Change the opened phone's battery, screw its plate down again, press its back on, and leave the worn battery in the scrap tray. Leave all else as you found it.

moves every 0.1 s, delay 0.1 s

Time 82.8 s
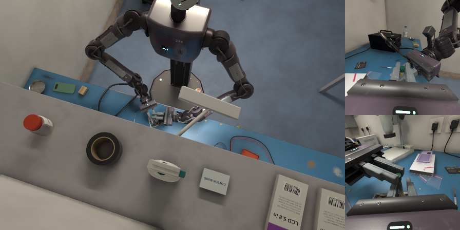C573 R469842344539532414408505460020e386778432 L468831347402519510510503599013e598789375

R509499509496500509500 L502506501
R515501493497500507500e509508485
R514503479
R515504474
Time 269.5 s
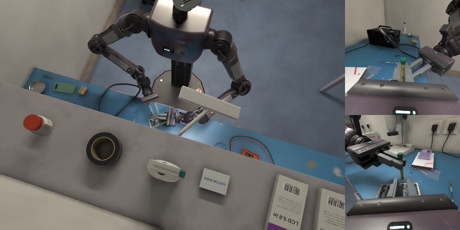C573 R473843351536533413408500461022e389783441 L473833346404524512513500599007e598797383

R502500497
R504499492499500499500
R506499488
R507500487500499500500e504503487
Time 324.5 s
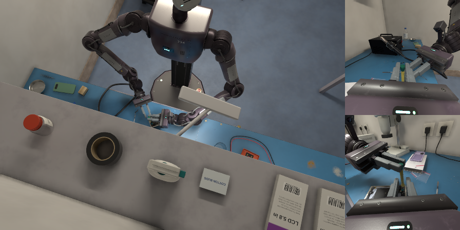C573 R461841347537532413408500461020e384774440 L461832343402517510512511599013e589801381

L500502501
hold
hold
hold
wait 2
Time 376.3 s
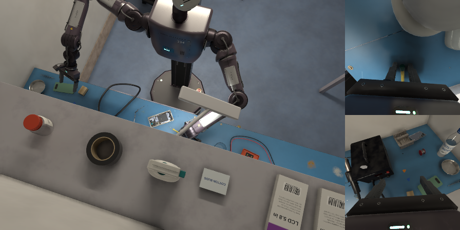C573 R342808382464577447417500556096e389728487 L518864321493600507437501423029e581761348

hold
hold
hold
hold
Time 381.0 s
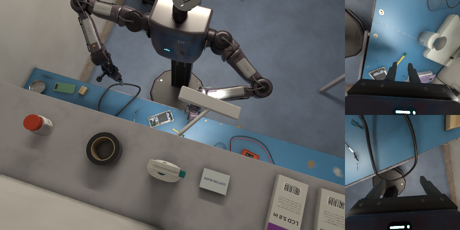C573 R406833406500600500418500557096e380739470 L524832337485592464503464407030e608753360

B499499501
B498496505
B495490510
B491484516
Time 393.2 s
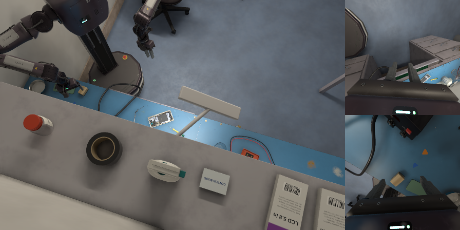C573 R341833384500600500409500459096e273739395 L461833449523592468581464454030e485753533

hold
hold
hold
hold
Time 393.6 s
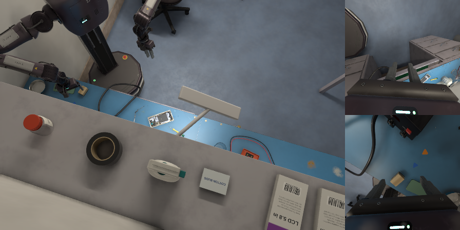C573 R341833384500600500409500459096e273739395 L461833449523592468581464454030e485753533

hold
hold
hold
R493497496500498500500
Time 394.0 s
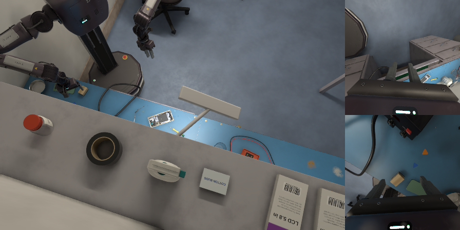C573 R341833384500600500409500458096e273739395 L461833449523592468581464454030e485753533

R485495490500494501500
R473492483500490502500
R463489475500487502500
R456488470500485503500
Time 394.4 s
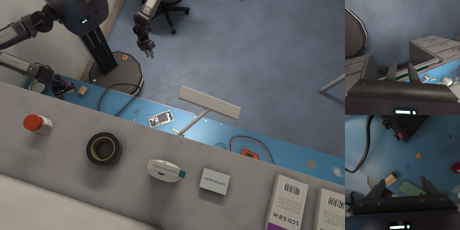C573 R328829375497600500417498444096e269732401 L461833450523592468581464454030e485753533

R453488468500483503500
R453489467500482503500
R452490467500482503500
R452492467500482504500e498495505
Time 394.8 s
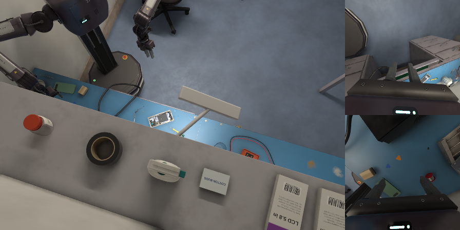C573 R307825359493600500435495424096e266725408 L461833449523592468581464454030e485753533

R452493467500482504500
R453494467501482503500
R452495467501482504500
R453496467501482504500
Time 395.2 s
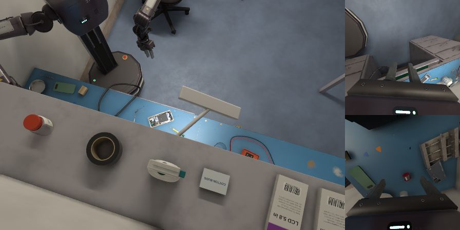C573 R286823344488599499458494409096e267724407 L461833449523592468581464454030e485753533

R452496467501482504500
R452497467502483504500
R453498468502483504500
R456498469501483504500
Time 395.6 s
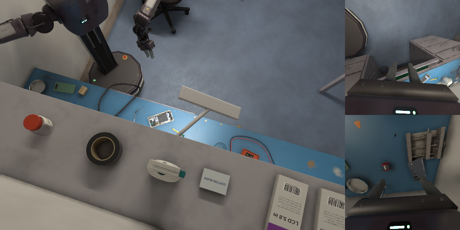C573 R265822329483599498483495401096e270728400 L461833449523592468581464454030e485753533

R459497471501484504500
R466499476502487503500
R474502482501490503500
R477504486500492503500
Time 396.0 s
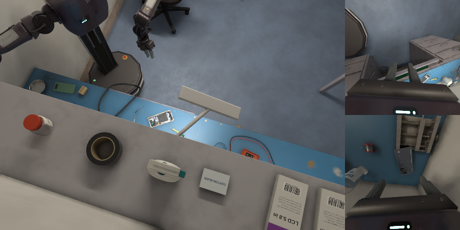C573 R252822319480598497500497400096e276740392 L461833449523592468581464454030e485753533

R482504490501494502500
R490507495501496501500
R496506498501497501500
hold
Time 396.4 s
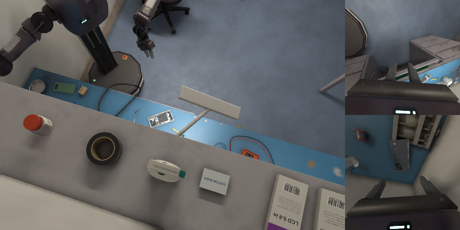C573 R246825315479598497507499400096e283749386 L461833449523592468581464454030e485753533

hold
hold
hold
hold
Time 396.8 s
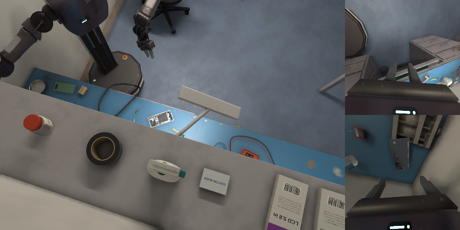C573 R246825315479598497508499400096e283749386 L461833449523592468581464454030e485753533

hold
R501501502 L500501501
R501506503e501508499 L500507501e500508498
R501514503e501515499 L500515502e500516498
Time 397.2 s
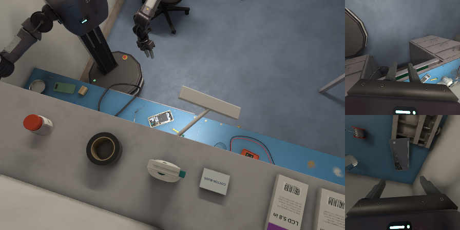C573 R246827315479598497507499400096e283750386 L461835449523592468581464454030e485754533

R500520502e501521499 L500521501e500521499
R500521502e502521499 L501522501e500520499
R500522503e502521499 L500522501e500520499
R501516502e501518499 L500517502e500518499
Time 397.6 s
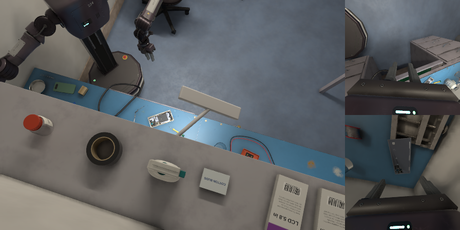C573 R246837315479598497507499400096e284759386 L461845449523592468581464454030e485763533

R501514502e501517499 L500515502e500517498
R501516502e501519499 L500517501e501519498
R501520503e501521499 L500520501e500521498
R500518502e501520499 L500519501e500520498
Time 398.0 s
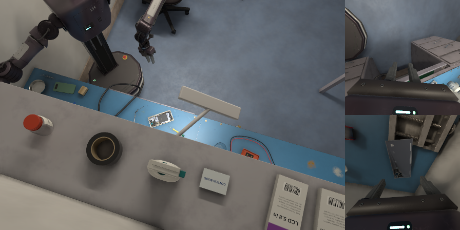C573 R246846315479598497507499400096e284767386 L461853449523592468581464454030e485772533

R500516502e501520499 L500517501e500519498
R501513503e500518500 L500514501e501517498
R501507503e500512500 L500507501e501511498
hold
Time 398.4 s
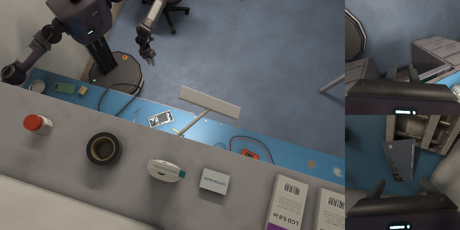C573 R247850315479598497508499400096e283775386 L461858449523592468581464454030e485778533

hold
L500500502
hold
R500499502
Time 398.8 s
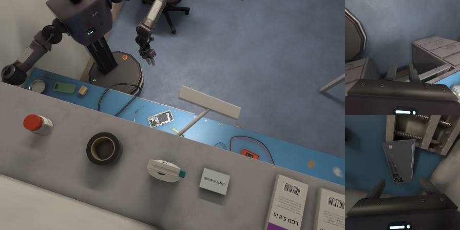C573 R246850315479598497508499400096e283774386 L461858449523592468581464454030e485778533

hold
R501499503
R501499503500500499500
hold
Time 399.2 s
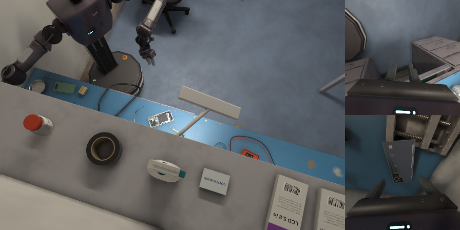C573 R246850315479598497508499400096e283774386 L461858449523592468581464454030e485778533

hold
hold
hold
hold
hold
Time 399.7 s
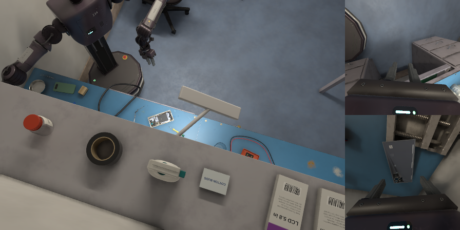C573 R246850315479598497507499400096e283774386 L461858449523592468581464454030e485778533

hold
R500499503
hold
hold
hold
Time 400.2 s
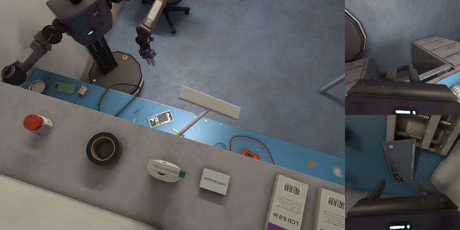C573 R246850315479598497507499400096e283774386 L461858449523592468581464454030e485778533

hold
hold
hold
hold
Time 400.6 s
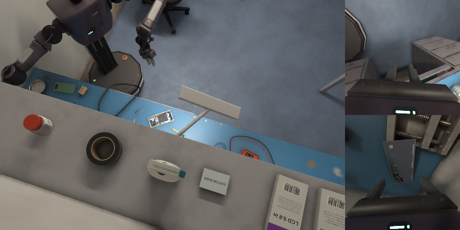C573 R246850315479598497507499400096e283774386 L461858449523592468581464454030e485778533

hold
hold
hold
hold
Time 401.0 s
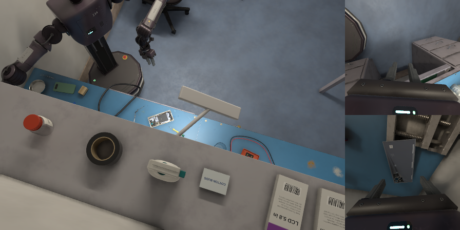C573 R246850315479598497507499400096e283774386 L461858449523592468581464454030e485778533

hold
hold
hold
hold
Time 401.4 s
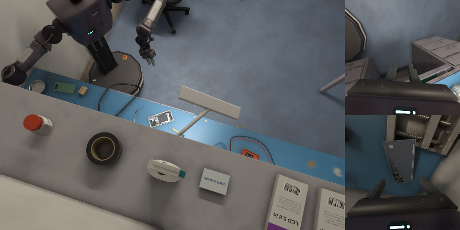C573 R246850315479598497507499400096e283774386 L461858449523592468581464454030e485778533

hold
hold
hold
hold
hold
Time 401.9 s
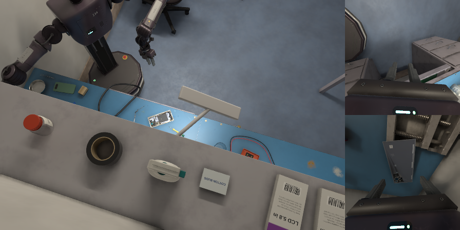C573 R246850315479598497507499400096e283774386 L461858449523592468581464454030e485778533

hold
hold
hold
hold
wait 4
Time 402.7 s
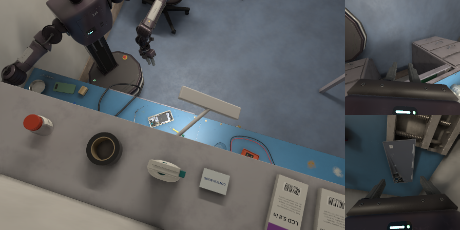C573 R246850315479598497507499400096e283774386 L461858449523592468581464454030e485778533

hold
hold
hold
hold
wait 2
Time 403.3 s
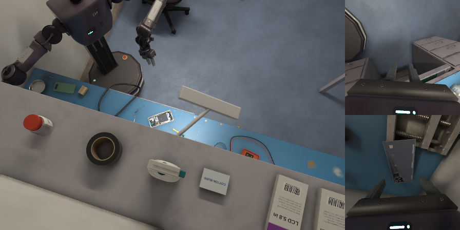C573 R246850315479598497507499400096e283774386 L461858449523592468581464454030e485778533

hold
hold
hold
hold
hold
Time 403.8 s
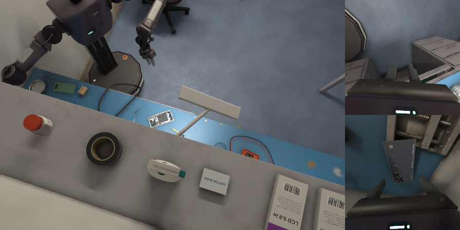C573 R246850315479598497507499400096e283774386 L461858449523592468581464454030e485778533

R501503503
R500508503
R499513502500500501500
R500515501
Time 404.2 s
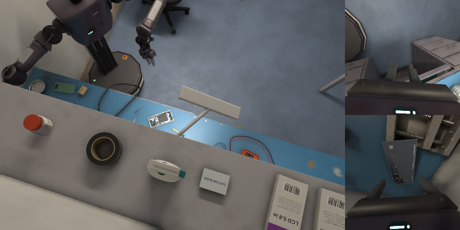C573 R246854315479598498507499400096e284776386 L461858449523592468581464454030e485778533

R500514502
R500510502
R500507502
R500506502
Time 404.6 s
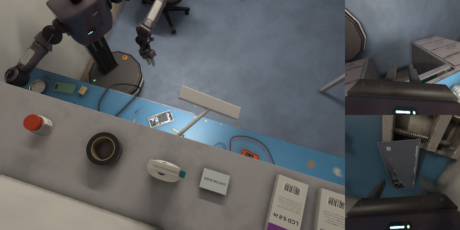C573 R246859315479598498507499400096e286778384 L461858449523592468581464454030e485778533

R500505502
R501503502
hold
hold
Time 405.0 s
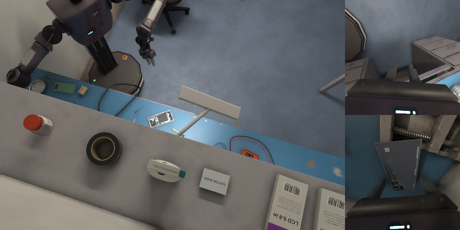C573 R246861315479598498508499400096e287779384 L461858449523592468581464454030e485778533

hold
hold
R500499502500500500497
hold
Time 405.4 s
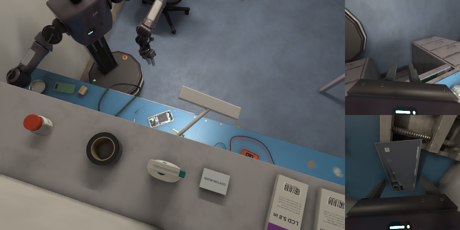C573 R246861315479598498507499400096e287779384 L461858449523592468581464454030e485778533

hold
hold
R501499502500500500497
hold
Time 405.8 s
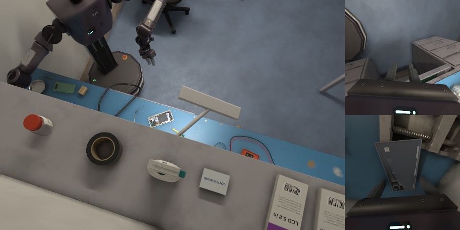C573 R246861315479598498507500400090e288779383 L461858449523592468581464454030e485778533

R501498502500500500497
hold
R501499503499500500497
hold
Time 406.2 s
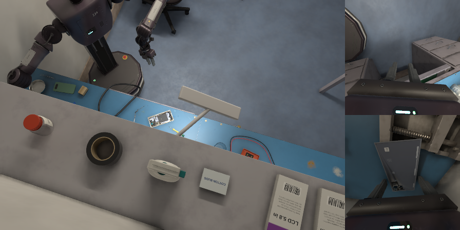C573 R246861315478598497508499400084e287779384 L461858449523592468581464454030e485778533

R500499503500500500497
hold
R501499502500500500497
R500498502
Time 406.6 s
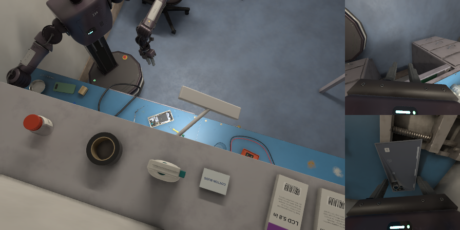C573 R246861315479598498507499400078e287779384 L461858449523592468581464454030e485778533

R500498502500500500497
hold
R501499502500500500497
hold
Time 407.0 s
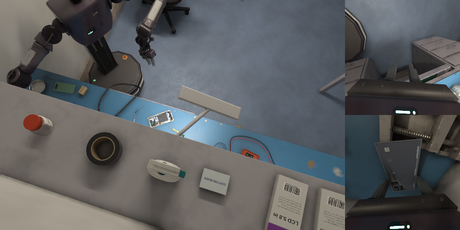C573 R246861315479598498507500400076e288779383 L461858449523592468581464454030e485778533

hold
hold
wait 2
R501497503
R501495503
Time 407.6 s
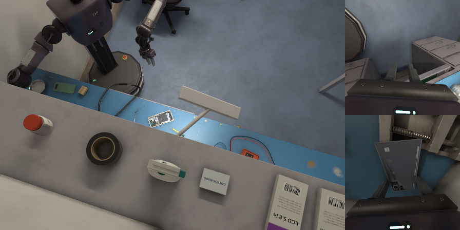C573 R246861315479598498507500400076e288779383 L461858449523592468581464454030e485778533

R500493503
R500490502
R500486502
R501482503
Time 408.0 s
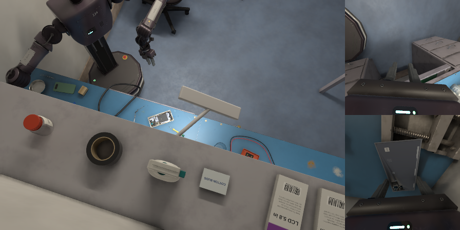C573 R246857315479598498507500400076e286777384 L461858449523592468581464454030e485778533

R501478503
R500477503
R501481502
R501486502
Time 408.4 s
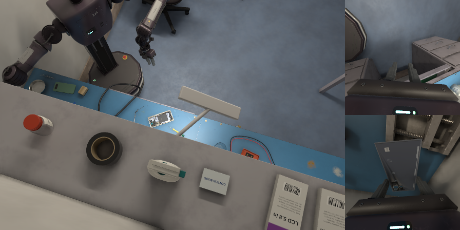C573 R246848315479598498508499400076e284774385 L461858450523592468581464454030e485778533

R501493502
L500500501
hold
hold
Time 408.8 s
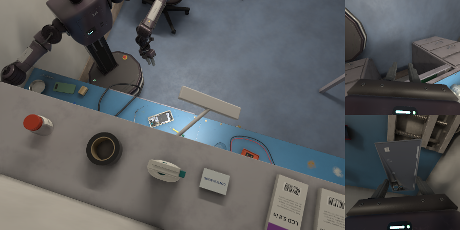C573 R246847315479598498507500400076e284773386 L461858449523592468581464454030e485778533

hold
R501496503 L500497501
R500490503e500491500 L500491501e500492498
R500483502e501483499 L500483501e500483498
R500476502e502477499 L500478502e500477498
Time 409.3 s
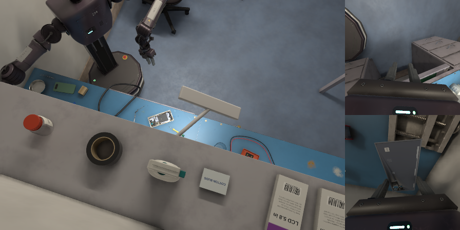C573 R246842315479598498508499400076e283769386 L461852449523592468581464454030e485775533

R501473503e501476499 L500474502e501476498
R501472503e500477499 L500473501e501477498
R500475502e501479499 L500476501e500479498
R500478502e502480499 L500479501e500480498
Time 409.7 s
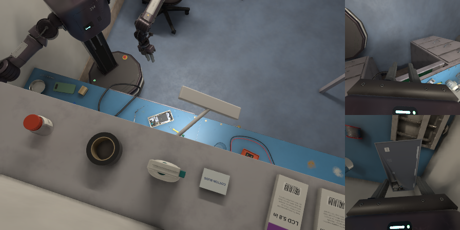C573 R246830315479598498507499400076e283759386 L461841449523592468581464454030e485764533

R501479502e501479499 L500478501e500479498
R500478502e501479499 L500479501e500478498
R500482502e502480499 L500483502e500480499
R501490503e502487499 L500490502e500488499
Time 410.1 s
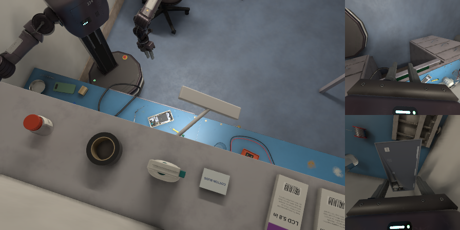C573 R246823315479598498507499400076e283749386 L461834449523592468581464454030e485755533

Le500496498
hold
hold
hold
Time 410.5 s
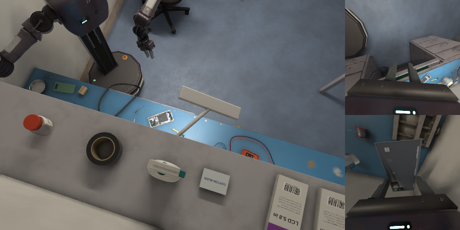C573 R246822315479598498507500400076e284748386 L461833449523592468581464454030e485754533

hold
hold
hold
hold
hold
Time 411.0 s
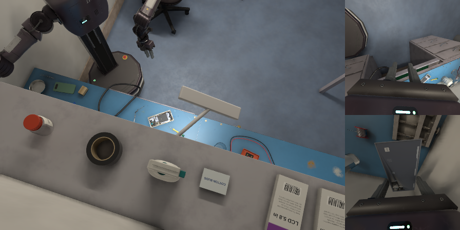C573 R246822315479598498507500400076e283748386 L461833450523592468581464454030e485754533

hold
hold
hold
hold
hold
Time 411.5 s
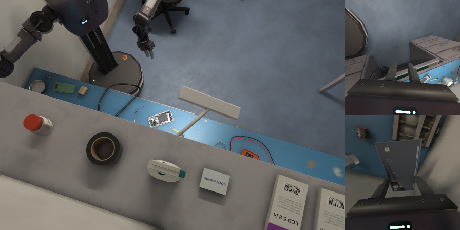C573 R246822315479598498507500400076e283748386 L461833450523592468581464454030e485754533

hold
hold
hold
hold
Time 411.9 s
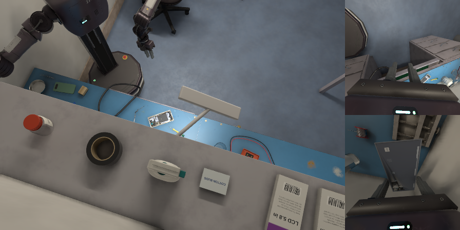C573 R246822315479598498507500400076e283748386 L461833450523592468581464454030e485754533

hold
hold
hold
hold
hold
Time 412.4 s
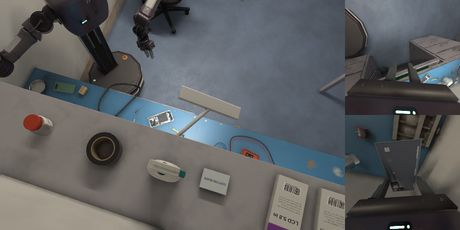C573 R246822315479598498507500400076e283748386 L461833450523592468581464454030e485754533

hold
hold
hold
hold
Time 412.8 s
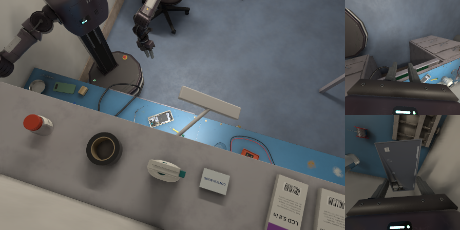C573 R246822315479598498507500400076e283748386 L461833450523592468581464454030e485754533

hold
hold
hold
hold
hold
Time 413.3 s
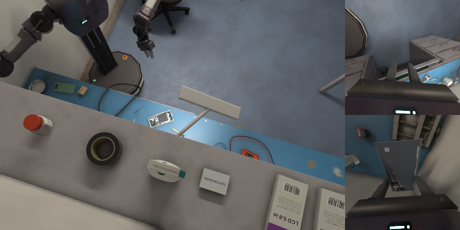C573 R246822315479598498507500400076e283748386 L461833450523592468581464454030e485754533

hold
hold
hold
hold
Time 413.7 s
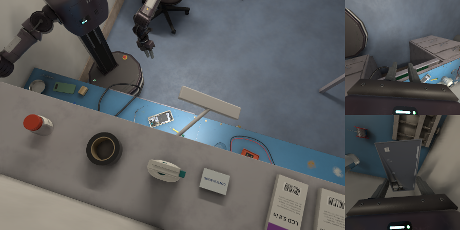C573 R246822315479598498507500400076e283748386 L461833450523592468581464454030e485754533

hold
hold
hold
hold
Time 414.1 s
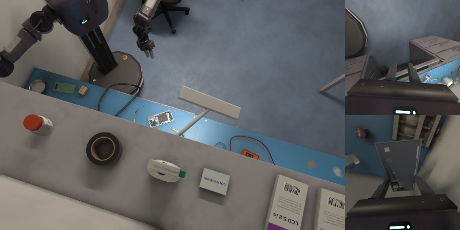C573 R246822315479598498507500400076e283748386 L461833450523592468581464454030e485754533

hold
hold
hold
hold
